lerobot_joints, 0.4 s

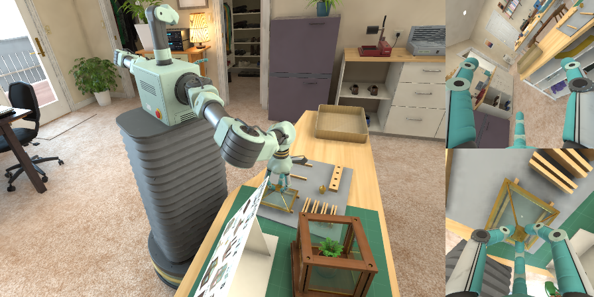R joints 96 112 -122 132 -135 86 -24, 183 -484 82, 0 0 -100, -92 -39 0, 21, tips 0 -18 146, 17 9 146, -17 9 146. L joints 44 98 -65 117 3 41 122, 420 326 334, 57 -81 -13, -79 -50 -36, 142, tips 0 82 147, 71 -41 147, -71 -41 147. Torso joints 335. Base. Camera -418 -973 740, 49 69 -52, 79 -61 -7
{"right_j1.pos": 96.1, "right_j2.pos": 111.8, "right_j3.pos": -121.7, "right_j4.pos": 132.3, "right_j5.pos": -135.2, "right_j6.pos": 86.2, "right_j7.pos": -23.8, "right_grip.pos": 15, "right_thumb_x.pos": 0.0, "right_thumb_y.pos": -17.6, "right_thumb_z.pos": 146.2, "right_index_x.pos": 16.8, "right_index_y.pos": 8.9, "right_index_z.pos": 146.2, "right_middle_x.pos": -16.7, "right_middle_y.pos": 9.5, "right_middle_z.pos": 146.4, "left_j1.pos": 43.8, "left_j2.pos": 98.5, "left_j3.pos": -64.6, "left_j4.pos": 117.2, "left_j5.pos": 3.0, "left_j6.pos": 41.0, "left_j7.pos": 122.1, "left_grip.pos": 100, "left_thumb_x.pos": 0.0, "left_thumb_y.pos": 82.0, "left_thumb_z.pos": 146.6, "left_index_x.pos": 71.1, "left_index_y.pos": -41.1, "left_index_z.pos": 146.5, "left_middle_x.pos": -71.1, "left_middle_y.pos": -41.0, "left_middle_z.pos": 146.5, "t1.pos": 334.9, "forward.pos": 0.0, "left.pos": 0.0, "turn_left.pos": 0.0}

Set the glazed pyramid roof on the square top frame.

{"right_j1.pos": 95.0, "right_j2.pos": 112.9, "right_j3.pos": -117.0, "right_j4.pos": 133.1, "right_j5.pos": -133.7, "right_j6.pos": 89.4, "right_j7.pos": -26.4, "right_grip.pos": 4, "right_thumb_x.pos": 0.0, "right_thumb_y.pos": -9.6, "right_thumb_z.pos": 142.6, "right_index_x.pos": 7.3, "right_index_y.pos": 3.6, "right_index_z.pos": 140.9, "right_middle_x.pos": -5.9, "right_middle_y.pos": 3.9, "right_middle_z.pos": 141.2, "left_j1.pos": 43.8, "left_j2.pos": 98.5, "left_j3.pos": -64.6, "left_j4.pos": 117.2, "left_j5.pos": 3.0, "left_j6.pos": 41.0, "left_j7.pos": 122.0, "left_grip.pos": 100, "left_thumb_x.pos": 0.0, "left_thumb_y.pos": 82.0, "left_thumb_z.pos": 146.6, "left_index_x.pos": 71.1, "left_index_y.pos": -41.1, "left_index_z.pos": 146.5, "left_middle_x.pos": -71.1, "left_middle_y.pos": -41.1, "left_middle_z.pos": 146.5, "t1.pos": 334.9, "forward.pos": 0.0, "left.pos": 0.0, "turn_left.pos": 0.0}
